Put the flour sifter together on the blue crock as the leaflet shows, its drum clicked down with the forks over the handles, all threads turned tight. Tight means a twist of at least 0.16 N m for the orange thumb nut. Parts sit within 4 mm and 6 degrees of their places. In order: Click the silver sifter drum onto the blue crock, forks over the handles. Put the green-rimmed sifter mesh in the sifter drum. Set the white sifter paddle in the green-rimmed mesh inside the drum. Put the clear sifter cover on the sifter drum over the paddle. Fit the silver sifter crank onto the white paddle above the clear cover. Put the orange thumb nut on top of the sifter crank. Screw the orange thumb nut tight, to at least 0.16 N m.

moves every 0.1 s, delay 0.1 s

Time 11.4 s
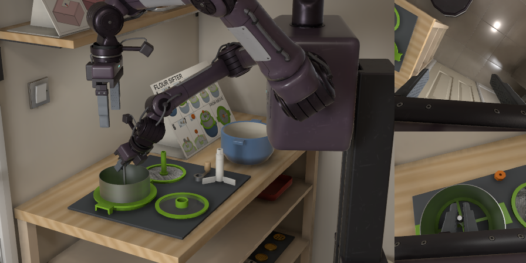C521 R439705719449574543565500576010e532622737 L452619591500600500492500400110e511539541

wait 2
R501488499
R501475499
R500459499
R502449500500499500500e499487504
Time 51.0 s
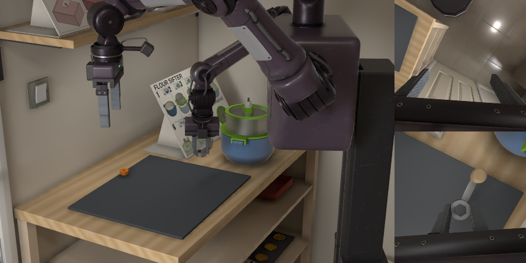C521 R505704756496596528600503505031e569596750 L452618591500600500492500400110e511539541

R524467532513498505500e543488492
R526469533513498505500e544488488
R528470532510498503500e540486486
R528470531505498501500
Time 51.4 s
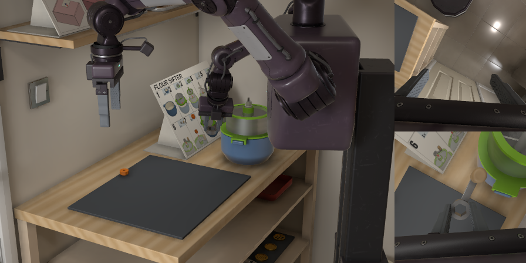C521 R514689770487588545599509509031e588590746 L452618592500600500492500400110e511539541

R528471531500498499500
R529472530497498496500
R529473530494498494500
R528475529492498494500
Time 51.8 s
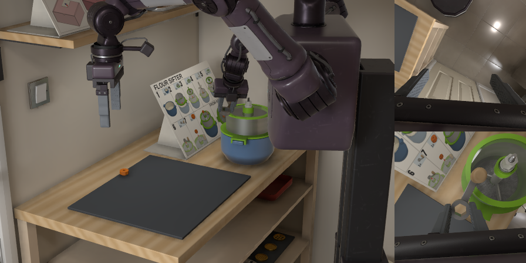C521 R528676785488588545599506513031e604583738 L452618591500600500492500400110e510539541

R528481527491498495500e504498497
R527487526491498495500e498500501
R524494523491498496500
R522499520491499497500
